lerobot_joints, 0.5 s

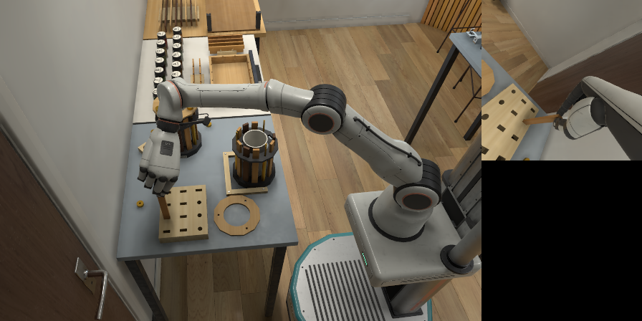R joints 23 49 54 17 95 -158, 785 -130 1023, 38 4 -93, 0 100 4, 0, tips 22 53 176, 23 78 178, 9 63 95, -14 58 84, -30 58 76. Torso joints 528. Base. Camera 618 544 1950, -8 -63 -77, -99 12 0
{"j1.pos": 22.9, "j2.pos": 48.9, "j3.pos": 53.8, "j4.pos": 16.8, "j5.pos": 94.8, "j6.pos": -158.4, "grip.pos": 0, "thumb_x.pos": 21.6, "thumb_y.pos": 53.1, "thumb_z.pos": 176.0, "index_x.pos": 23.2, "index_y.pos": 78.1, "index_z.pos": 177.6, "middle_x.pos": 8.8, "middle_y.pos": 62.9, "middle_z.pos": 94.6, "ring_x.pos": -13.8, "ring_y.pos": 58.1, "ring_z.pos": 84.0, "little_x.pos": -30.4, "little_y.pos": 58.0, "little_z.pos": 75.7, "t1.pos": 527.6, "forward.pos": 0.0, "left.pos": 0.0, "turn_left.pos": 0.0}

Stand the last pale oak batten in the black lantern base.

{"j1.pos": 26.5, "j2.pos": 34.5, "j3.pos": 63.9, "j4.pos": 17.2, "j5.pos": 94.4, "j6.pos": -151.8, "grip.pos": 0, "thumb_x.pos": 22.5, "thumb_y.pos": 64.2, "thumb_z.pos": 172.7, "index_x.pos": 24.8, "index_y.pos": 67.8, "index_z.pos": 174.1, "middle_x.pos": 8.8, "middle_y.pos": 63.5, "middle_z.pos": 89.5, "ring_x.pos": -14.3, "ring_y.pos": 59.7, "ring_z.pos": 80.4, "little_x.pos": -30.4, "little_y.pos": 59.0, "little_z.pos": 72.7, "t1.pos": 527.6, "forward.pos": 0.0, "left.pos": -0.1, "turn_left.pos": 0.0}
